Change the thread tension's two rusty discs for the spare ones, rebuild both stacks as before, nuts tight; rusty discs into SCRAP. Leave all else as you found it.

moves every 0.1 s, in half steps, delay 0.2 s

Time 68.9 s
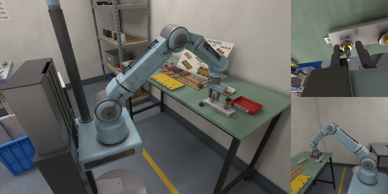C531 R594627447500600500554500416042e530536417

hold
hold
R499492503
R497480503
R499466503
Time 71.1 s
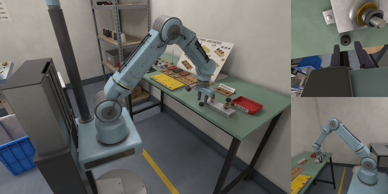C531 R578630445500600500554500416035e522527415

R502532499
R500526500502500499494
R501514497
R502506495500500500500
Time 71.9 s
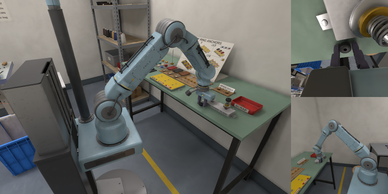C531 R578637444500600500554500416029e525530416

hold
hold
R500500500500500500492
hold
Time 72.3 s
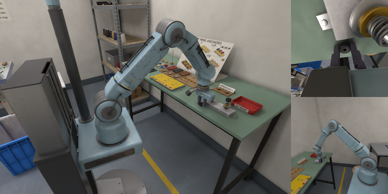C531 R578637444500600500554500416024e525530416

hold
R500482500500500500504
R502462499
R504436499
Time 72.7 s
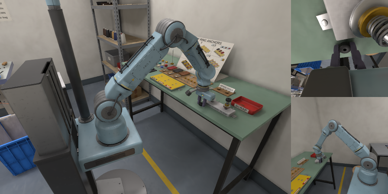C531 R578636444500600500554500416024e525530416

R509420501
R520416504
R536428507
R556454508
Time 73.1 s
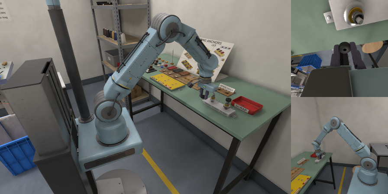C531 R580622444500600500554500416024e520525414

R562482508
R553502507
R535508505
R515506501
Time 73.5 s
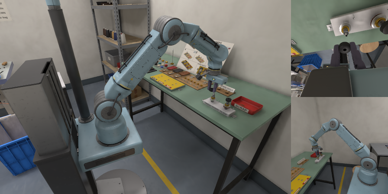C531 R591613446500600500554500416024e523528414

hold
R500500500
hold
hold
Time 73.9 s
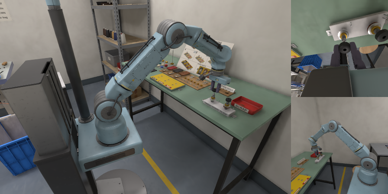C531 R594614446500600500554500416024e526531415

R500504500
R500510500
R500510500
R500508500
R500508500
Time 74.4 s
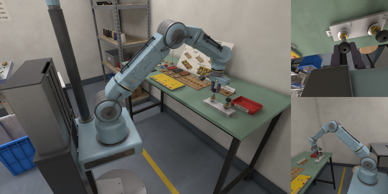C531 R595615446500600500554500416024e527532415

R500510500
hold
hold
hold
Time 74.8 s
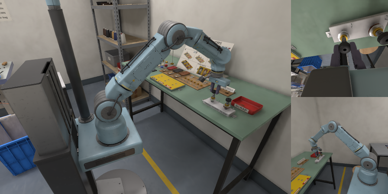C531 R595617446500600500554500416024e527532415

R500504500
R503508501500508500500
R505508502500546500500
R508504506499588498500
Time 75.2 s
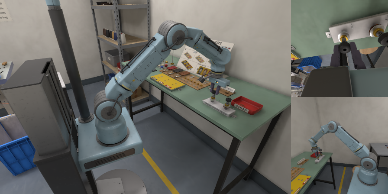C531 R595618446500600500553500415024e527532415

R512504504500610500500
R511504502500612500500
R512502498499612498500
R511502496500612500500
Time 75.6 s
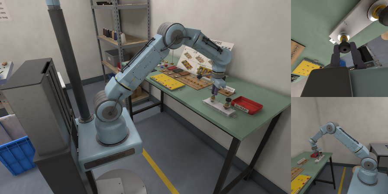C531 R597618446500600500492500400024e527534420

R511502494500614500500
R508502493499614498500
R506502492499612498500
R506502492499614498500
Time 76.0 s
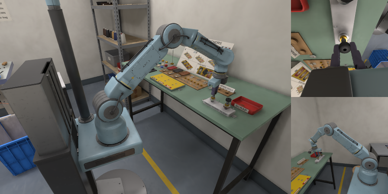C531 R599618445500600500421500439024e526536426

R503502490499612498500
R501502489499614498500
R497502491499614498500
R496502493499612498500
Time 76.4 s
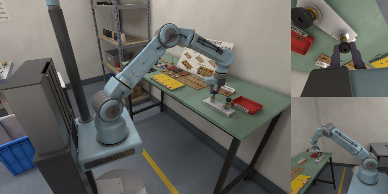C531 R599618443500600500402500519024e524538433

R494502494499614498500
R492502494499612498500
R490502497499612498500
R491500499499608498500
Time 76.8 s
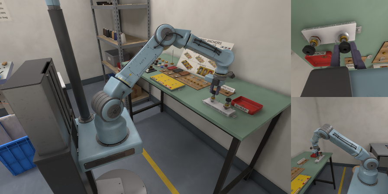C531 R598619441499600500440499580024e522540440

R496500501499566498500
R500500500499526498500
hold
R503500501
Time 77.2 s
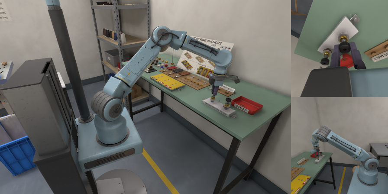C531 R596619440499600501505499600024e519543447

R503500501499500498512
R502500499
R503500497499490498500
R509502495500448500500
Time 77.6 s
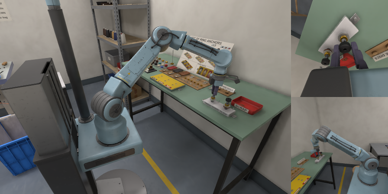C531 R596619440500600500508500600032e519543447

R513502495498406501500
R517500500498386501500
R515498507500380500500
R515500512501380502500
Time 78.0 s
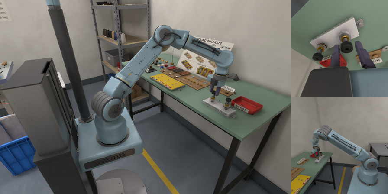C531 R598619440500600500461500592036e521541443

R510500516501382502500
R506500519500380500500
R501500516500382500500
R498500518500382500500
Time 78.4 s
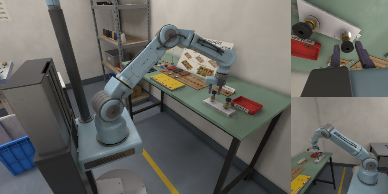C531 R600619442500600500407500537036e524539435

R493500517501380502500
R491500516498382501500
R487502513498380501500
R484500510501382502500
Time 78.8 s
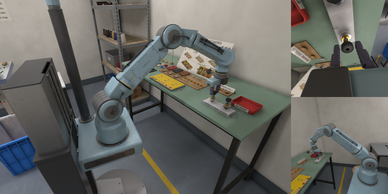C531 R600619446500600500419500441036e526537429

R483500506501380502500
R482500502500380500500
R481500500500380500500
R483500493500382500500
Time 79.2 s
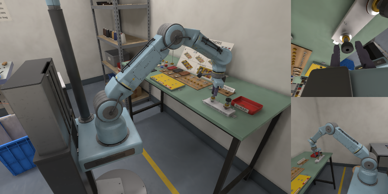C531 R597619448500600500484500401036e527535422

R486500490500386500500
R487502487500384500500
R488500485500386500500
R493500486498390501500e510500456
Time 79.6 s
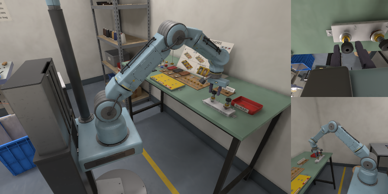C531 R593619447500600500574500433036e527532415

R497500484498390501500e513504458
R500502483501392502500
R503500484501394502500
R507500485501396502500
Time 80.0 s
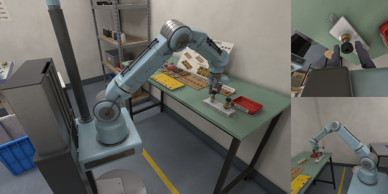C531 R592619443500600499600500510036e529532406

R510500486500396500500
R513500489500398500500
R513500494501396502500
R514502497501398502484
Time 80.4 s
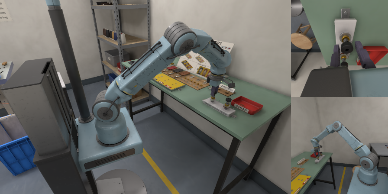C531 R593619440501600500564500577036e532534399

R511500502500426500500
R506500506500468500500
R498500505500524500500
R492500503500574500492
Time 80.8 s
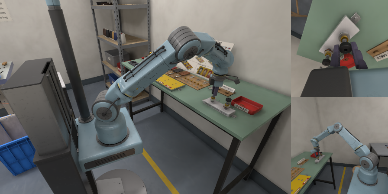C531 R596619440500600500508500600025e535537395

R489500506500598500500
R490500508500606500500
R491500510500606500504
R493500511499606498500
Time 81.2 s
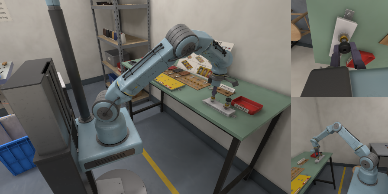C531 R595619441500600500557500582024e534535398

R496500512499606498500
R498500513499608498500
R501500515499612498500
R503500514499610498500
